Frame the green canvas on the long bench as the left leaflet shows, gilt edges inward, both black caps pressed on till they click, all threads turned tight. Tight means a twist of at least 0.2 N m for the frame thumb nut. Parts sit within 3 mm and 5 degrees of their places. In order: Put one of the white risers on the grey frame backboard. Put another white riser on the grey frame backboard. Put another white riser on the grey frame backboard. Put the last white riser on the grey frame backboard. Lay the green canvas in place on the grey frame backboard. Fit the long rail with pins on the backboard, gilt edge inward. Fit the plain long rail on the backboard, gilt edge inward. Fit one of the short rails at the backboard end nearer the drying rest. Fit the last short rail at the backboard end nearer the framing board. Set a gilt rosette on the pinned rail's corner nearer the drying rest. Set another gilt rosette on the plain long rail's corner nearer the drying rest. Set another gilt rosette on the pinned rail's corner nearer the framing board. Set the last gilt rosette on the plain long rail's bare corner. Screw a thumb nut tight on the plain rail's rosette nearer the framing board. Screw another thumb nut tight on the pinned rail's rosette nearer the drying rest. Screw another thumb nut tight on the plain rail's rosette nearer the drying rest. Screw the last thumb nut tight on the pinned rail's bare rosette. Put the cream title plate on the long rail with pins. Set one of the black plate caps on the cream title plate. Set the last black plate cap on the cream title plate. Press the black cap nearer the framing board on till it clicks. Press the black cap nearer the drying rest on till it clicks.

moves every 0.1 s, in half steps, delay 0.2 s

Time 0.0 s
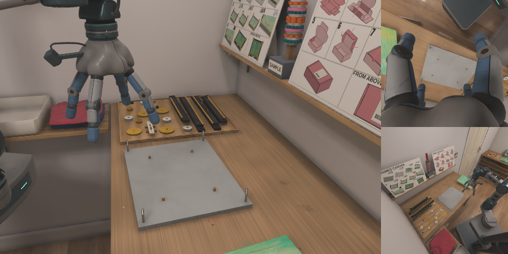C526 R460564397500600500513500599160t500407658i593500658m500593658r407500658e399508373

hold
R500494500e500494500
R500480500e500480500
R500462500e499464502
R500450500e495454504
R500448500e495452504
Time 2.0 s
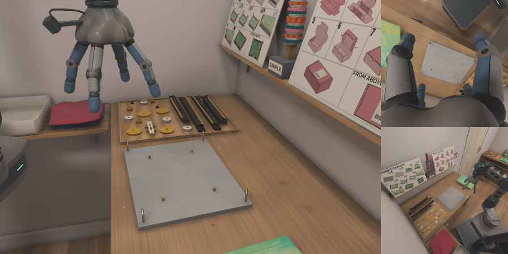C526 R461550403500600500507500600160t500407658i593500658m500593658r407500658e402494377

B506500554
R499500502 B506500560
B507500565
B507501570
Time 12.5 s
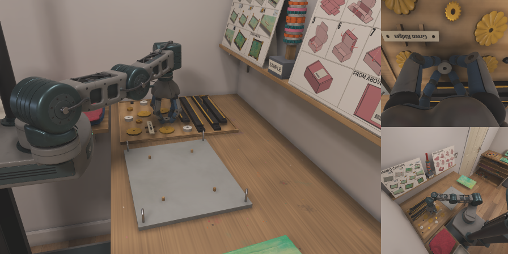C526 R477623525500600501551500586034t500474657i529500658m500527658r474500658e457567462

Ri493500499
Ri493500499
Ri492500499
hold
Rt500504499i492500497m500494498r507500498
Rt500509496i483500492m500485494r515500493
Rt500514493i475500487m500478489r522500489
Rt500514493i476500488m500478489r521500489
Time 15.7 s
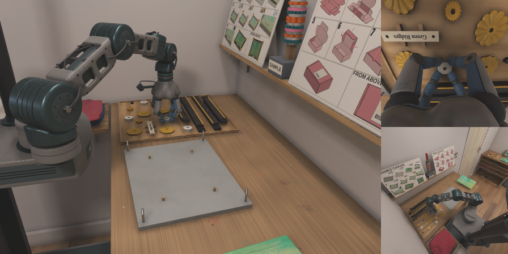C526 R477623525500600501551500586028t500477656i524500657m500524657r477500656e449534462

Re515458518
R501488498
R501460498
R501430489
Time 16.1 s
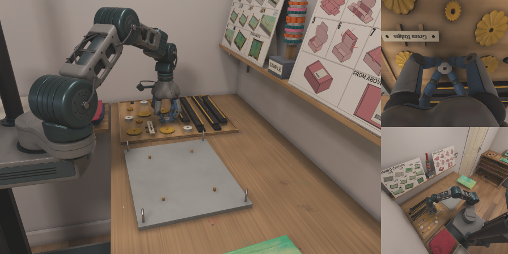C526 R477623525500600501551500586028t500477656i524500657m500524657r477500656e452527465

R501418473
R504432447
R507458419
R507482398
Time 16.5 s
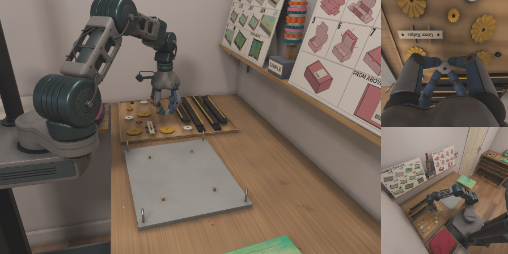C526 R477609521500600501551499586028t500477656i524500657m500524657r477500656e450518457

R508494392
R508500392
R508502392
R509500390
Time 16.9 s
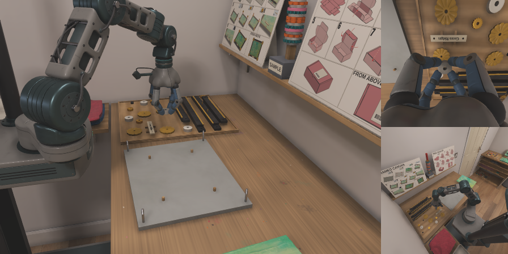C526 R479606503500600501551499586028t500477656i524500657m500524657r477500656e446512445

R509500390
R509500390
R508500392
R508500392
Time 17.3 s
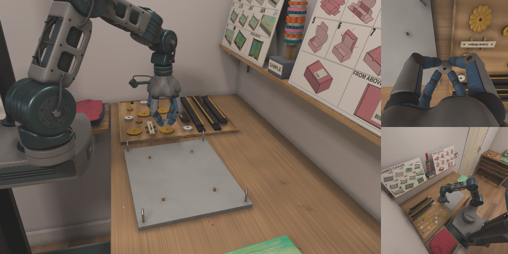C526 R480606480500600501551499586028t500477656i524500657m500524657r477500656e440506430

R509500390i479500490m500477488
R509500390
R508500392
R508500392
